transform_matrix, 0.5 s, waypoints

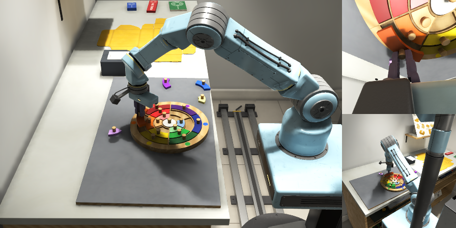R 604 -135 83, 1 0 -100, -79 62 -1, 12. Base. Camera 468 958 859, 2 -81 -58, -100 -2 0
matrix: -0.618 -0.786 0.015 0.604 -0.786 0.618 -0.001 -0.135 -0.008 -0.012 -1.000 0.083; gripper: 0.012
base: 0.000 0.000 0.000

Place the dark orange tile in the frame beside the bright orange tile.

matrix: -0.617 -0.787 0.012 0.604 -0.787 0.617 -0.001 -0.135 -0.007 -0.010 -1.000 0.072; gripper: 0.000
